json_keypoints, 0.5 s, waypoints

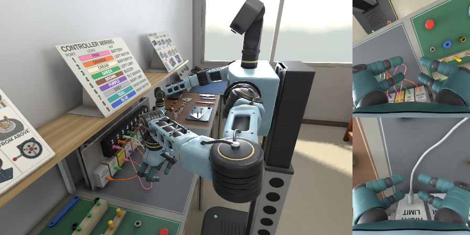R 557 -289 41, 0 0 -100, 1 100 0, 21, tips 19 -18 109, 19 19 109, -19 20 109, -19 -20 109. L 330 329 171, 0 0 -100, 38 92 0, 26, tips 19 21 109, 19 -21 109, -19 -21 109, -19 21 109. Base. Camera 104 809 660, 27 -86 -44, -96 -28 -4
{"right": {"points": [557.0, -289.6, 160.6, 557.0, -309.9, 40.6, 557.4, -268.8, 40.7], "thumb": [18.6, -18.5, 109.0], "index": [18.6, 18.8, 108.9], "middle": [-18.6, 20.1, 108.8], "ring": [-18.6, -19.8, 108.8]}, "left": {"points": [329.5, 329.8, 291.2, 338.6, 350.7, 171.1, 320.8, 308.0, 171.3], "thumb": [18.6, 21.2, 108.7], "index": [18.6, -21.3, 109.2], "middle": [-18.6, -20.9, 109.0], "ring": [-18.6, 21.2, 108.9]}, "base": [0.0, 0.0, 0.000]}

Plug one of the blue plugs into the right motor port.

{"right": {"points": [459.9, -283.3, 184.5, 455.0, -305.2, 64.5, 465.0, -261.0, 64.6], "thumb": [18.6, -21.2, 109.0], "index": [18.6, 21.2, 109.1], "middle": [-18.6, 21.4, 108.8], "ring": [-18.6, -21.0, 108.5]}, "left": {"points": [328.7, 329.6, 291.6, 337.5, 350.6, 171.5, 320.0, 307.5, 171.7], "thumb": [18.6, 21.3, 108.5], "index": [18.6, -21.2, 108.6], "middle": [-18.6, -20.5, 109.1], "ring": [-18.6, 20.8, 109.0]}, "base": [-0.2, -0.4, 0.000]}
